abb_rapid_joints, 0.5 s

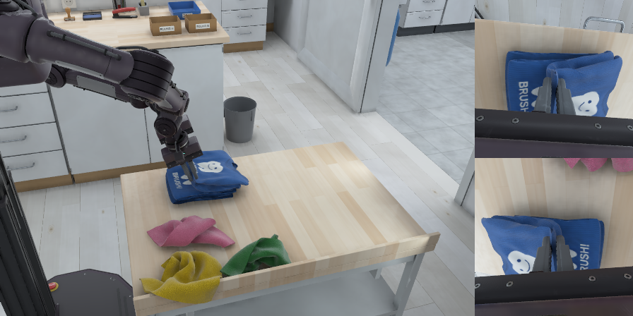R joints 72 20 -119 85 -45 -29 63, 472 -83 903, 29 -1 -96, -96 2 -29, 7. L joints 6 9 -36 86 -7 -72 -48, 474 54 902, 28 -1 -96, 96 -2 28, 7. Torso joints 945. Base. Camera 264 -1154 1713, 26 78 -56, 95 -30 2
T_ROB_R: MoveAbsJ [72.0,20.4,-119.1,84.9,-45.5,-29.1,62.7], vmax, fine, tool0;
T_ROB_R: g_MoveTo 6.9;
T_ROB_L: MoveAbsJ [6.4,9.3,-35.5,85.9,-7.1,-71.9,-47.9], vmax, fine, tool0;
T_ROB_L: g_MoveTo 6.9;
Set_torso [944.8];
Set_base [0.0,0.0,0.0];

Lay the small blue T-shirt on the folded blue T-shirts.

T_ROB_R: MoveAbsJ [69.1,20.0,-123.1,86.8,-39.9,-34.9,63.6], vmax, fine, tool0;
T_ROB_R: g_MoveTo 6.0;
T_ROB_L: MoveAbsJ [4.2,14.1,-42.7,87.1,-1.4,-66.6,-45.3], vmax, fine, tool0;
T_ROB_L: g_MoveTo 6.3;
Set_base [0.1,-0.1,0.0];
